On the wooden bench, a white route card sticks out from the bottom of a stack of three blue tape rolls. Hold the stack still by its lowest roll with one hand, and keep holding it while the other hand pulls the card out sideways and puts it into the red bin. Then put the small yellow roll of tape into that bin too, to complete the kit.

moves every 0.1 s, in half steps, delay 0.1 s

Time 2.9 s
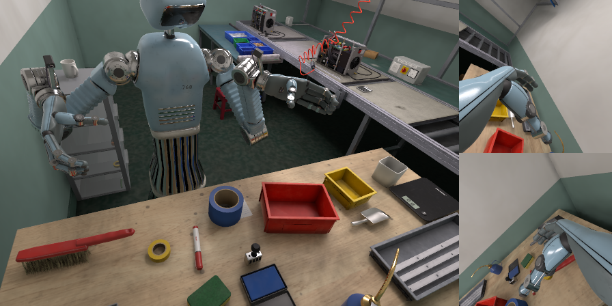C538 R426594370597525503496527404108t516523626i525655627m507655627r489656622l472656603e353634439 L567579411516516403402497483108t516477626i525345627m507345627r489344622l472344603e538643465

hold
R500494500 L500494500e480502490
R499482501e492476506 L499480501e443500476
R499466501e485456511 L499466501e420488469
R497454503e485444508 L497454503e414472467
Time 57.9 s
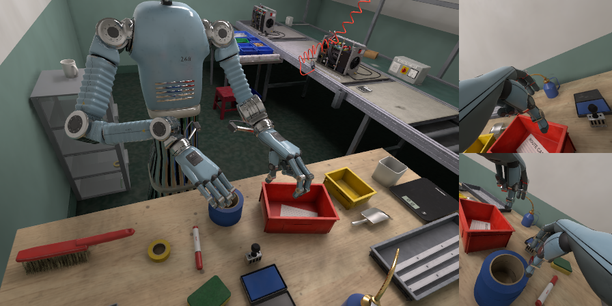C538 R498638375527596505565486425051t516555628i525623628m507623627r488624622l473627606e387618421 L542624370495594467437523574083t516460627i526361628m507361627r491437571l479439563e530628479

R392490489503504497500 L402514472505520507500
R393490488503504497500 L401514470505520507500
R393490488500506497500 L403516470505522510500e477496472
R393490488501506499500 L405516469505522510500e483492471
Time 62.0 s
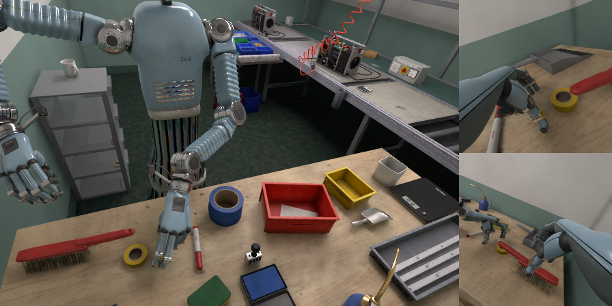C538 R396628364538593503551482416051t516555628i525623628m507623627r488624622l473627606e338543443 L463661346463593491484503599083t516460627i526361628m507361627r491437571l479439563e512618454

L470454492500506500500
L455468487500508500500
L451482486500508500500
L455494487500506500500
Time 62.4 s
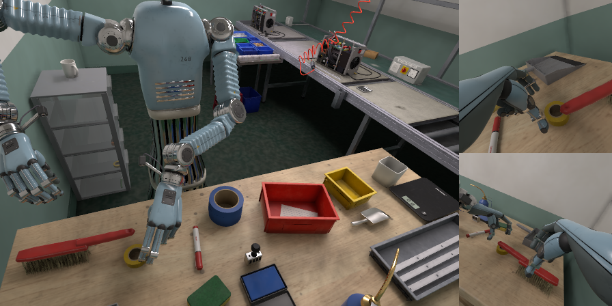C538 R396628364538593503551482416051t516555628i525623628m507623627r488624622l473627606e338543443 L455654343463593493489503599083t516460627i526361628m507361627r491437571l479439563e509614449

L463498491499506501500
L473498495499504501500
L486498498500502500500
L494500500
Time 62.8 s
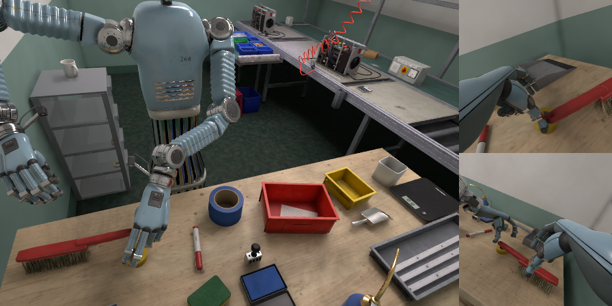C538 R396628364538593503551482416051t516555628i525623628m507623627r488624622l473627606e338543443 L449653342462592494492503600083t516460627i526361628m507361627r491437571l479439563e504612446

hold
hold
L500516500
L500532500
L500538500t501501500
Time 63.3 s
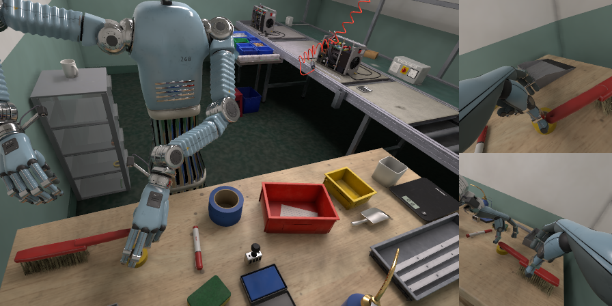C538 R396628364538593503551482416051t516555628i525623628m507623627r488624622l473627606e338543443 L448656342462592494493503600083t516461627i526361628m507361627r491437571l479439563e503612447

L500540500499500499500e497498497
L500536500t500501500e501492493
L503530500
L501522501
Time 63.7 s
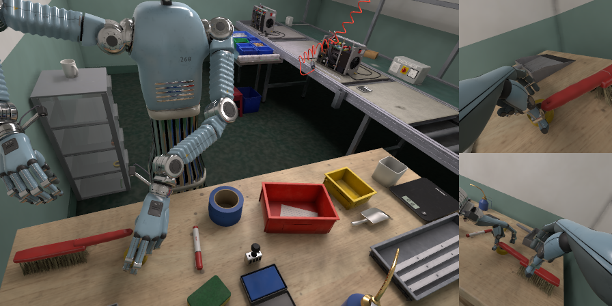C538 R396628364538593503551482416051t516555628i525623628m507623627r488624622l473627606e338543443 L448664342463593494493504600084t516462627i526361628m507361627r491437571l479439563e502612446

L500516503e497496497
L500508500
hold
hold
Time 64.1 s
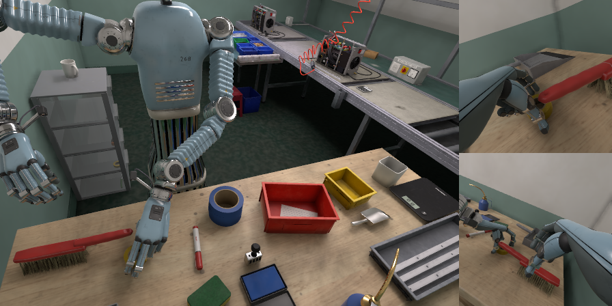C538 R396628364538593503551482416051t516555628i525623628m507623627r488624622l473627606e338543443 L448667342463593494493504600084t516462627i526361628m507361627r491437571l479439563e501611446

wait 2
L501500501t500494501i500506500m500506500
Lt500488501i500512500m500512500
Lt500489500i500512500m500512500
Lt500490500i500511500m500511500
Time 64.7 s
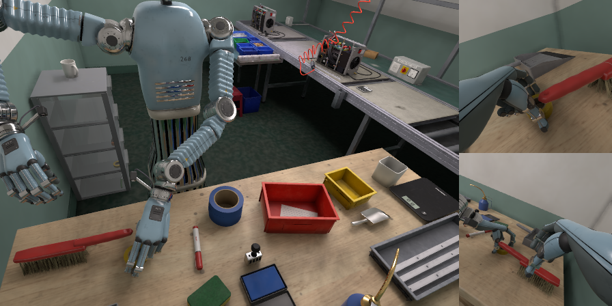C538 R396628364538593503551482416051t516555628i525623628m507623627r488624622l473627606e338543443 L448667342463593494493504600067t516454628i526370627m507370627r491437571l479439563e501611446

Lt500496500i500505500m500505500
Lt500497500i499502500m500502500
Lt500488500i499507500m499507499r500500497l501500497
Lt501478499i499513499m499513498r500500496
Lt501476499i499515499m499515498r500500496l501500496
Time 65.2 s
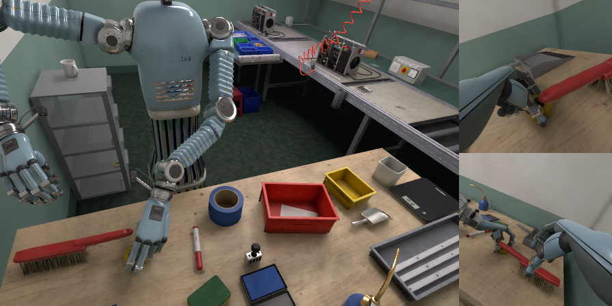C538 R396628364538593503551482416051t516555628i525623628m507623627r488624622l473627606e338543443 L448667342463593494493504600057t516448628i526375627m507375627r491437570l480439561e502611446

Lt501475498i498517498m500517497r500500496l501500496
Lt501477498r499500496
Lt501478498r499500496l500500497
Lr499500496l500500497
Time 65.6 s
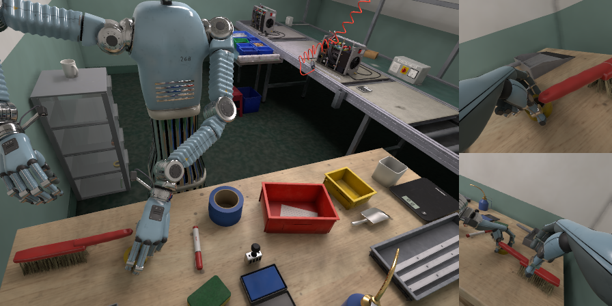C538 R396628364538593503551482416051t516555628i525623628m507623627r488624622l473627606e338543443 L448667342463593494493504600055t516446628i526376627m506375627r491438565l480439557e502611446

L501498501
L513492503t501479498i499516499m500516497r500500496l500499497
L529484507r500499497l500499497
L546474509
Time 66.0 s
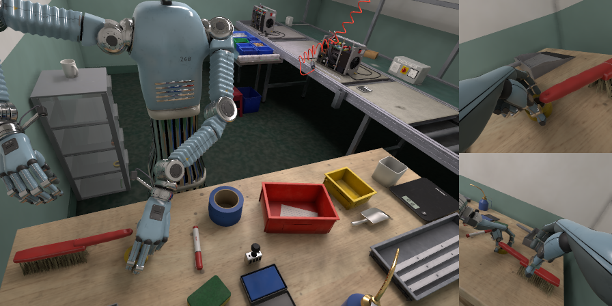C538 R396628364538592504551482416051t516555628i525623628m507623627r488624622l473627606e338543443 L450666342463593494493504600052t516446628i526379627m506375627r491438560l478438553e505612447

L554464511t501482499i498510500m500514498r499498498
L556444515500494500500t501485499i498508499m500513498
L555426519501488499500t501486499m500512498r499498499l501500499
L554416521501486499500t501487500i499507500m500513498e556486509
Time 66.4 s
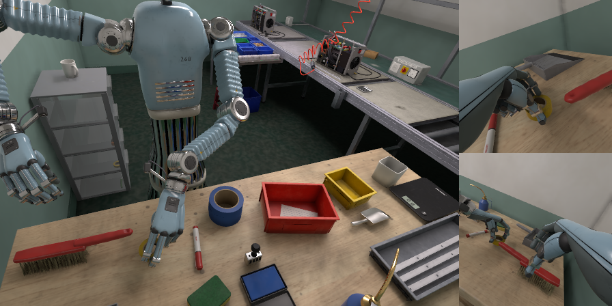C538 R396628364538592504551482416051t516555628i525623628m507623627r488624622l473627606e338543443 L462656345463593492489504599053t516446628i526379627m506374628r490436558l478438551e518612450

L554414521501484499500t501488500e551482505
L565424523503478497500i499506500m501512498e544486507
L577438525504474496500
L585458528504470496500t500487500i499507500m501513498
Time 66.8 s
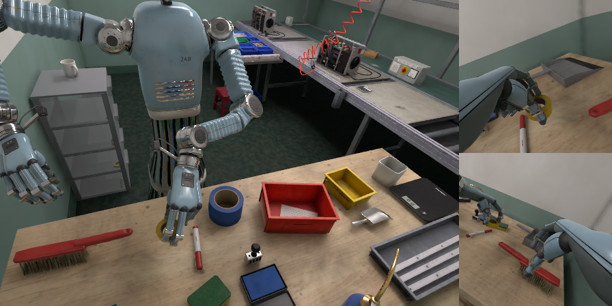C538 R396628364538592504551482416051t516555628i525623628m507623627r488624622l473627606e338543443 L476639350467594488475503597053t516446628i526379628m506374628r490436558l478438551e528609452

L592476529504466496500t500487499i499507499
L597488530502466494500
L597492530502466494500t500485499i499508499m500514497e530500524
L597494530502464494500e528498520
